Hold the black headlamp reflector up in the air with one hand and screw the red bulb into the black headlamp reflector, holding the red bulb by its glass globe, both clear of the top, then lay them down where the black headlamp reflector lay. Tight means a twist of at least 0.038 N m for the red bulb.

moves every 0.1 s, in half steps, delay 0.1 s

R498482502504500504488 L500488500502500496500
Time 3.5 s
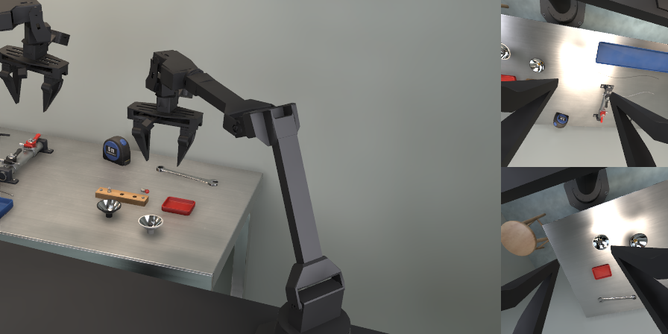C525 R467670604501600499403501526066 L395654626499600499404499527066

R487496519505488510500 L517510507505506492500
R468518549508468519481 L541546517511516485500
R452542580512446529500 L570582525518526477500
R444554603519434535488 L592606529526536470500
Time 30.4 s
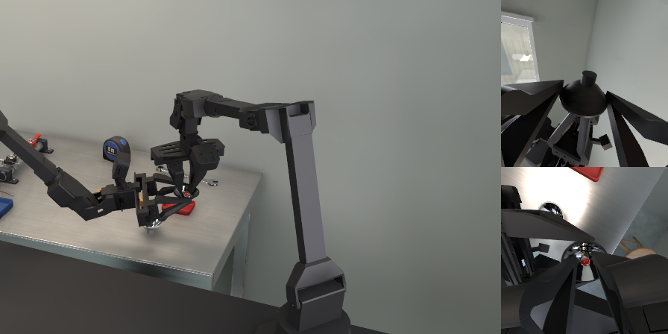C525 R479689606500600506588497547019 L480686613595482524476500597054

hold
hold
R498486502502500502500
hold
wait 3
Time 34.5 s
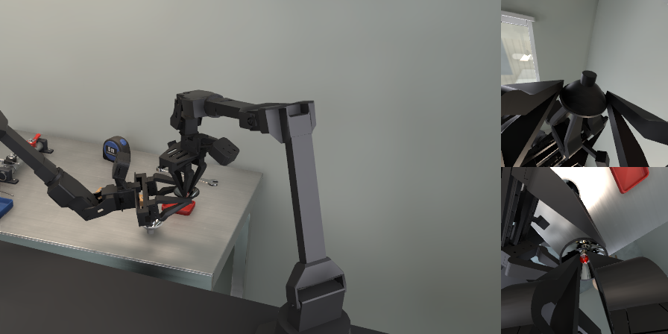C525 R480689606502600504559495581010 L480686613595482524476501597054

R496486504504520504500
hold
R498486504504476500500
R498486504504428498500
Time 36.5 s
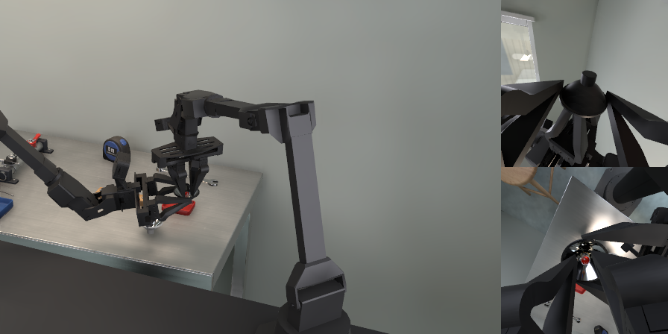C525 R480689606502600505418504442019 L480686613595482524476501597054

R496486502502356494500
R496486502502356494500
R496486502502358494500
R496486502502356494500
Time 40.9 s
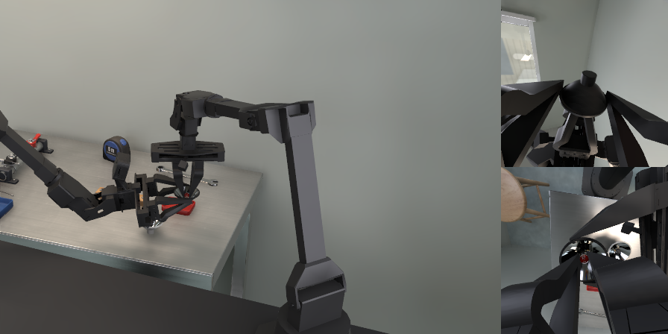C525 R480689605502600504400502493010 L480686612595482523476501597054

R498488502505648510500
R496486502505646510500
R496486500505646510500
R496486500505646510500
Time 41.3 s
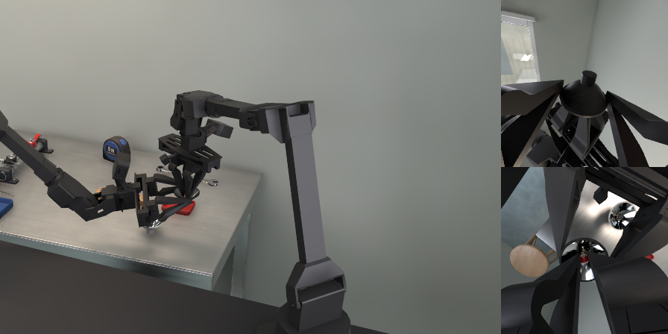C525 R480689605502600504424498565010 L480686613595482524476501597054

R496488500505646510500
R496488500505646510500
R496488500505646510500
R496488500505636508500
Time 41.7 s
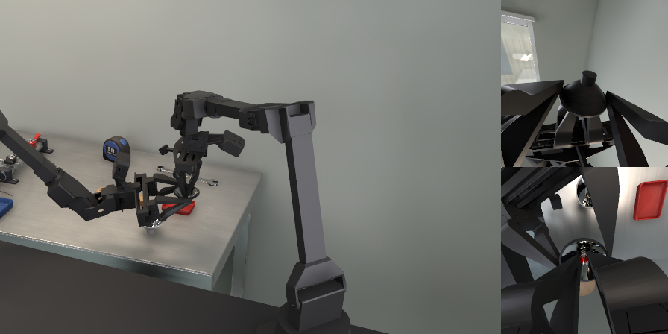C525 R480689605502600504514496599010 L480686613595482524476501597054

R496486500505618508500
R496486500502584506509
R496486500502546504500
hold
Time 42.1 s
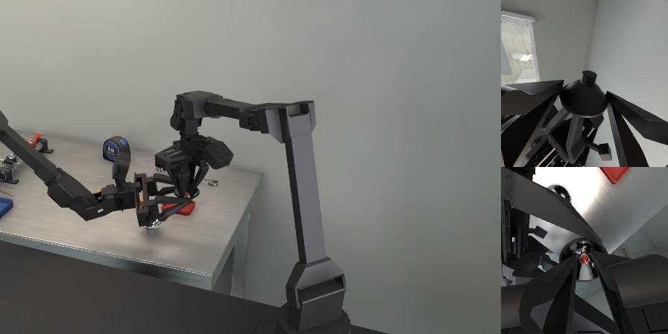C525 R480689605502600504569496572019 L480686613595482524476501597054

hold
R496486502504476502500
R496486504502430500500
R496486502502386498500
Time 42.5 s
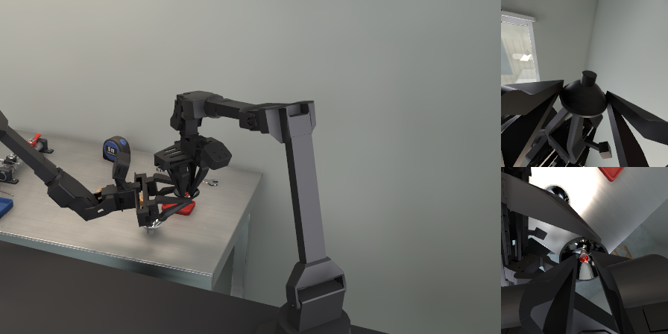C525 R480689605502600504569496572019 L480686613595482524476501597054

R496486502502364496500
R496486502502360496500
R496486504502358496500
R496486502502356496500
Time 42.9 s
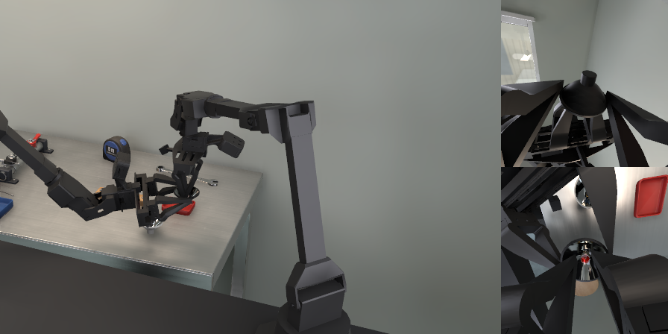C525 R480689605502600504497496600019 L480686613595482524476501597054

R496486502502356496500
R496486502502358496500
R496486502502358496500
R496486504502356496500
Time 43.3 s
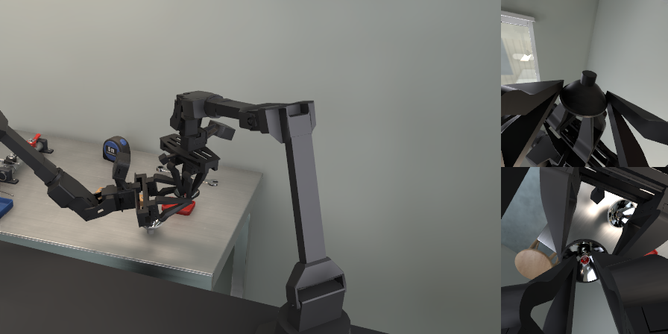C525 R480689605501600504422499563019 L480686613595482524476501597054

R498486504502356496500
R498486504502356496500
R498486504502358496500
R498486504502358496500
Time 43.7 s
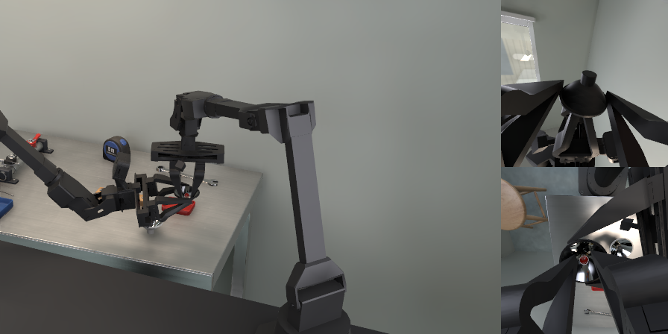C525 R480689605501600504402502481019 L480686613595482524476501597054

R498486504502358496500
R498486504502358496500
R498486504502358496500
R498486504502358496500
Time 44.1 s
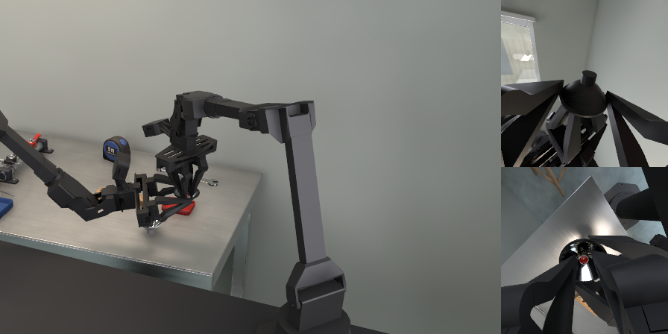C525 R479689605501600504451504413019 L480686613595482524476501597054

R498486504502358496500
R498486504502360496500
R498486504502358496500
R498486504502358496500
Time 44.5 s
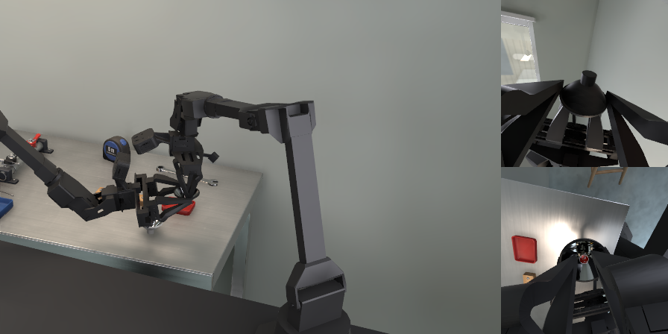C525 R479689605501600504534503406019 L480686613595482524476501597054

R498486504502358496500
R498486504502358496500
R498486504502358496500
R498486504502358496500
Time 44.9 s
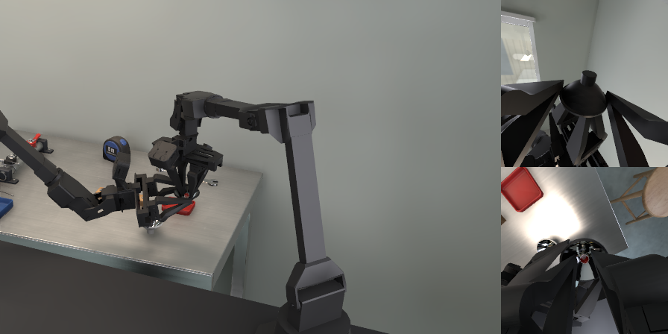C525 R480689605501600504593500464019 L480686613595482524476501597054

R498486504502356496500
R498486504502382496500
R498486504504428498500
hold
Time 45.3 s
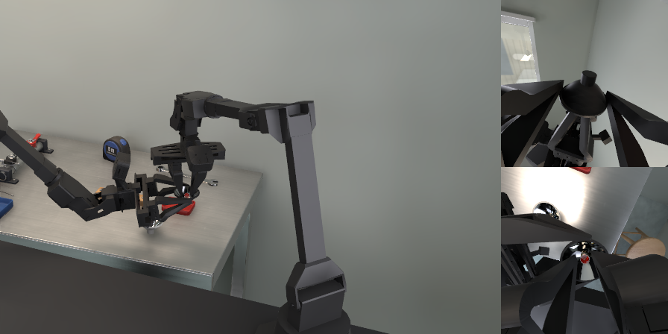C525 R480689605501600504594497535019 L480686613595482524476501597054

R496486504504492502500
hold
hold
R496486502502498502487
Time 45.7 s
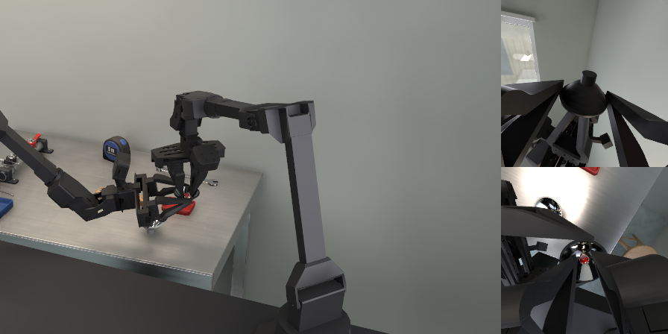C525 R480689605502600504588497547019 L480686613595482524476501597054

hold
hold
hold
R496486504504526504500
R496486504504570506500
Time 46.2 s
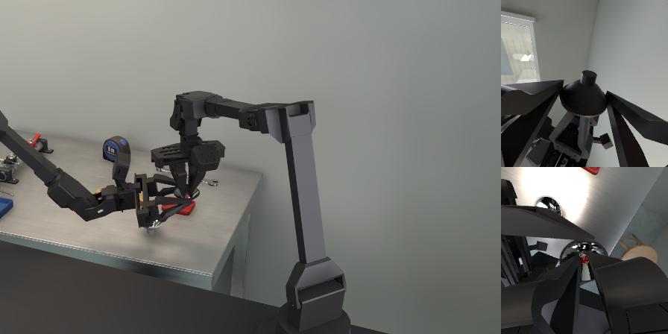C525 R480689605502600504588497547010 L480686612596482523476501597054

R496486504505612508500
R496486504505634510500
R496486504505638510500
R496486504505640510500
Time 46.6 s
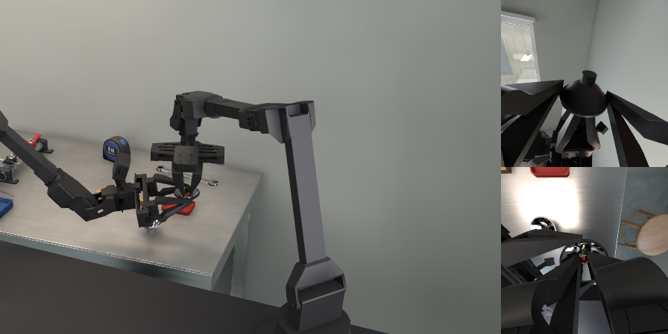C525 R480689605502600504600498495010 L480686612595482523476501597054

R496486504505640508500
R498486504505640508500
R498486504505640508500
R496486504505640508500
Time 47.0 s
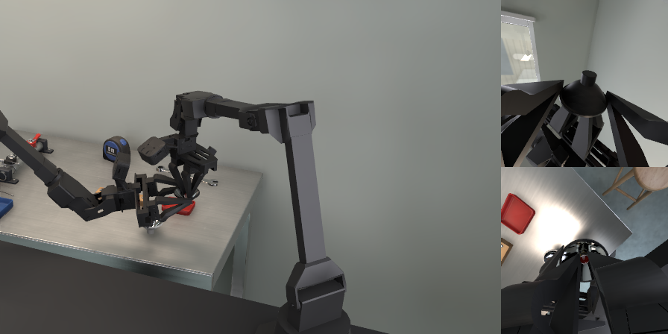C525 R480690605502600504562502422010 L480686612595482523476501597054

R496486504505640508500
R496486504505640508500
R496486504505640508500
R496486504505640508500
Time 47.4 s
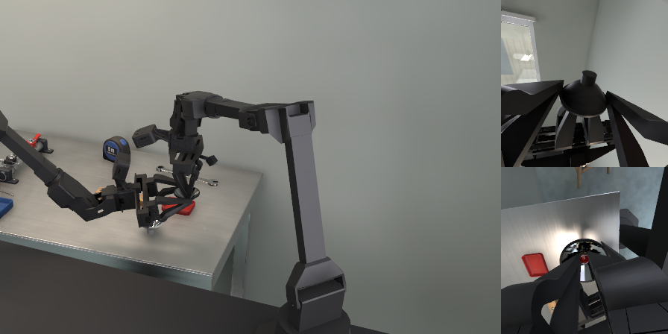C525 R480690605502600504493504400010 L480686612596482523476501597054

R496486504505640510500
R496486504505640510500
R496486504505642510500
R496486504505642508500
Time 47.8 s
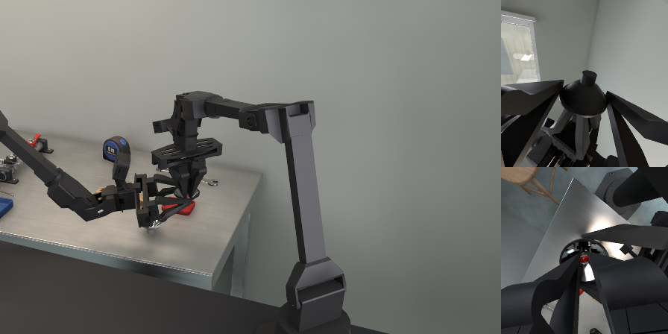C525 R480690605502600504415503448010 L480686612596482523476501597054

R496486504505642508500
R496486504505640508500
R496486504505630508500
R496488504505612508500
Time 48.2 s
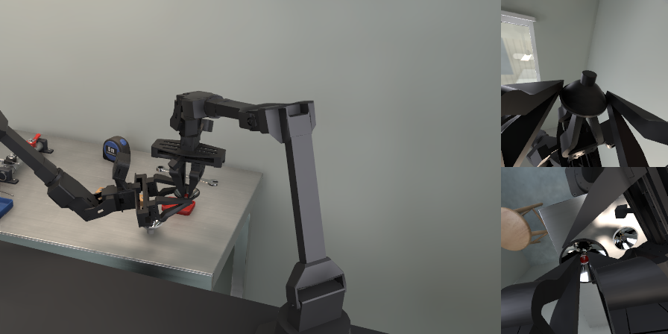C525 R480690605502600504402501520010 L480686612595482523476501597054

R496488504504592506500
R496488504504576506500
R496486504504562506500
R496486504504550504500
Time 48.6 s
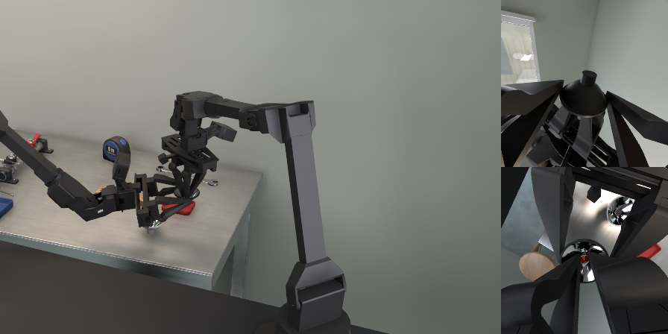C525 R480690605502600504438498578010 L480686612595482523476501597054

R496486504504538504500
R496486504504528504500
R496486504504518504500
hold
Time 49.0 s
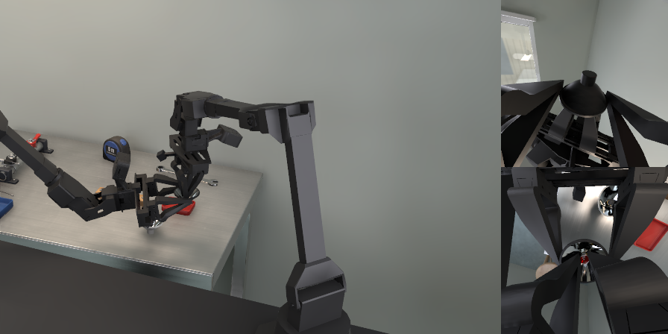C525 R480690605502600504459497591010 L480686612595482523476501597054

hold
hold
hold
hold
L502476504502500496512
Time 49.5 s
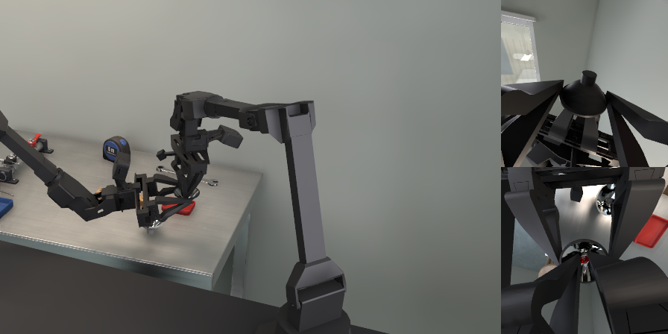C525 R480690605502600504462497592010 L480686612595482523476501597054

hold
hold
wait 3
L472468498502498494500
L443464492501498492500
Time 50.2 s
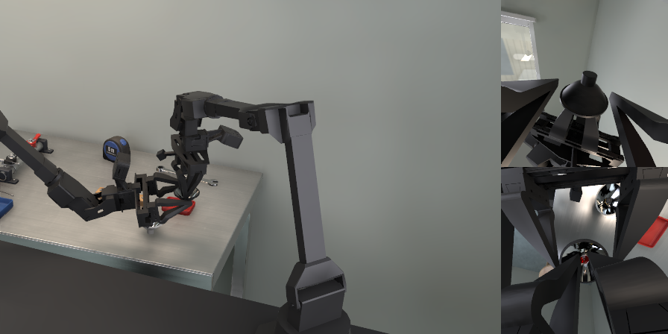C525 R480690605502600504463497593010 L480686612596482523476501597066

L418452498501496492500
L409438513501494492500
L409440539502488496500
L413444565500484502500
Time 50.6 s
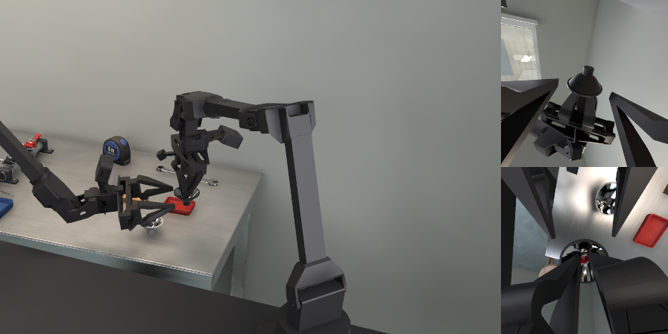C525 R480690605502600504463497593010 L472688611596483524476501597066

L418444586498480504500
R490488507504498504500 L421442600498476506500
R460496523509494507500 L420444602497476508500
R423504542515488511500 L417444601497474508500
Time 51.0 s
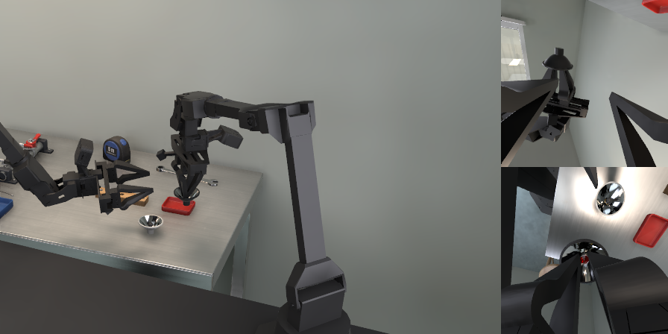C525 R480690605502600504463497593010 L456685622594489534466500594066

R392508554519484515500 L413446597497474508500
R380506557519482517500 L409450591497474508500
R380504557519482519500 L402454586497476508500
R384504559519482519500 L398456580497476508500
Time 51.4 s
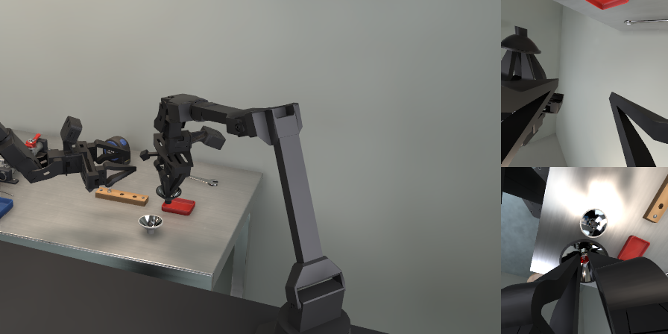C525 R467693612496599510457489590010 L443681638588498547453500588066

R386502561521482518500 L403458570496478506500
R386504559521484518500 L414460555496480504500
R392508552519486517500 L433464537498484502500
R401514548517486515500 L452466526500488500500
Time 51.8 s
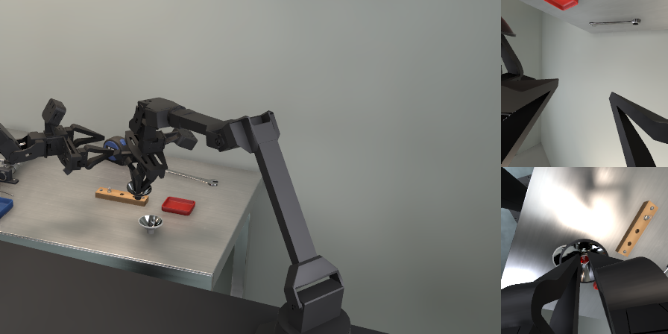C525 R450697620487597518450478584010 L427679650581506558442500582066

R423526538513490513500 L471470514
R446536530 L485470507
R469544520506498506500
R485546513504498504500 L496470502504500496500
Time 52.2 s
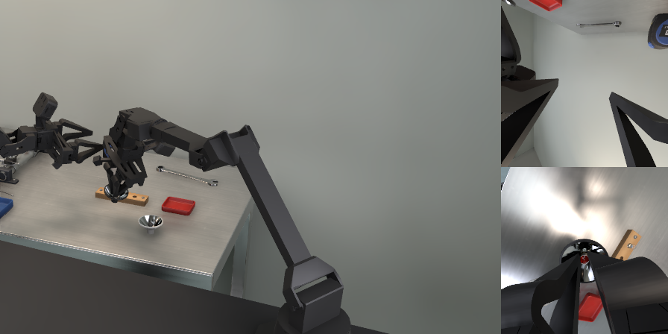C525 R437704626480595522447470579010 L421679653578509561438500579066

R490530507502498502500
R494514504
R496504502
hold
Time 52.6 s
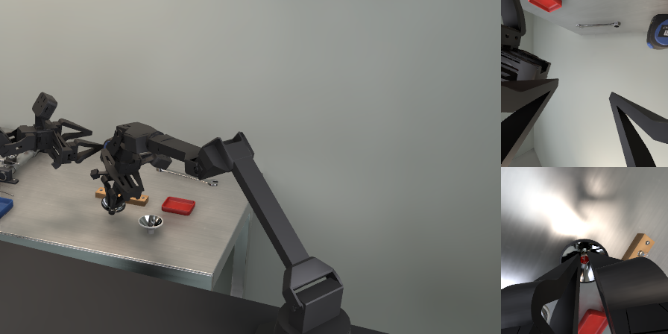C525 R436712627480595523446470579010 L421679653578509561438500579066

hold
hold
R494492504
R494498502
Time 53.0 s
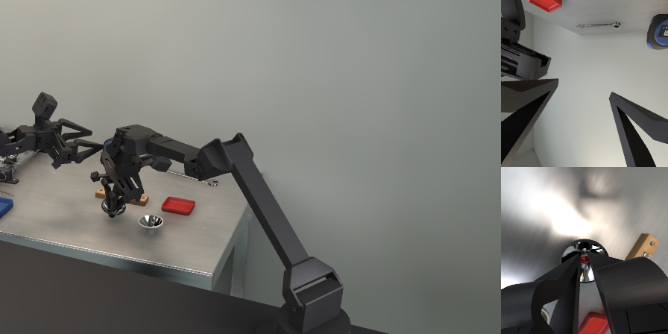C525 R436713627481596522446471579010 L421679653578509561438500579066

R494502502
R496506502
R496506500
R498512500500500500500
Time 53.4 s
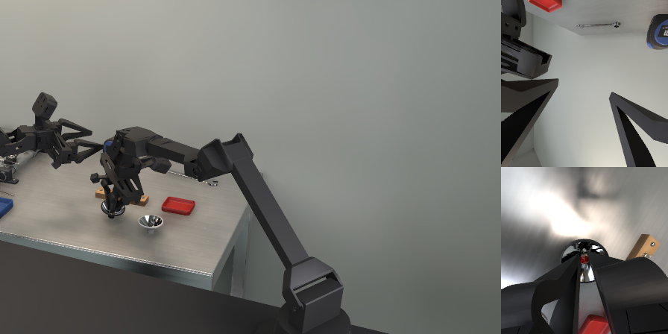C525 R436714627480595523446470579010 L421679653578509561438500579066

hold
hold
R496510502500500500508
R492510507504500502500
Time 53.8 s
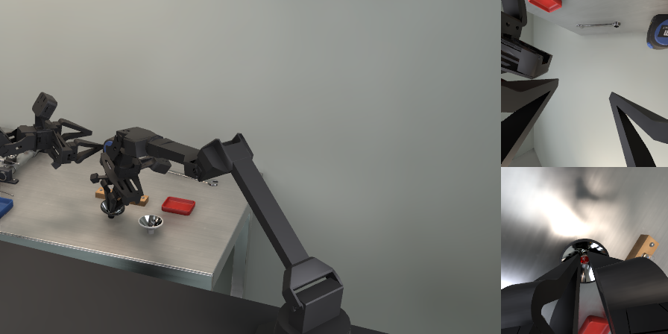C525 R436714627479595523447469579010 L421679653578509561438500579066

R489506509506500504508
R489504511506500506500
hold
hold
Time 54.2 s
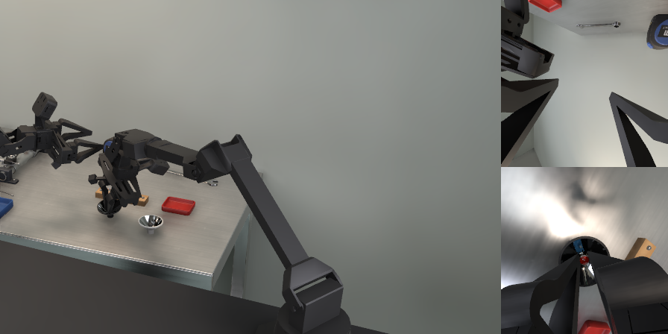C525 R434715628477594526447466578011 L421679653578509561438500579066

R500504504
hold
R500502504
R500494504
R500486504500500500510
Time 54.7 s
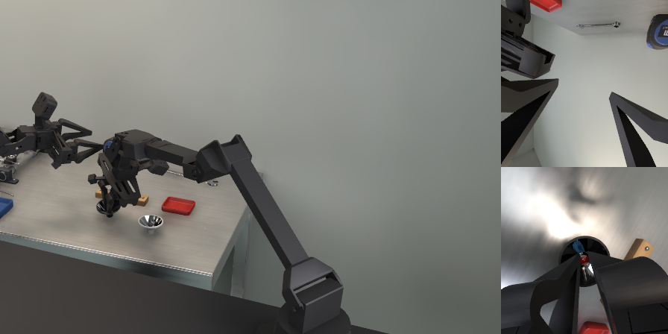C525 R434715629477594526447465578011 L421679653578509561438500579066

R500484504500500500508
hold
hold
R500482506502500502500
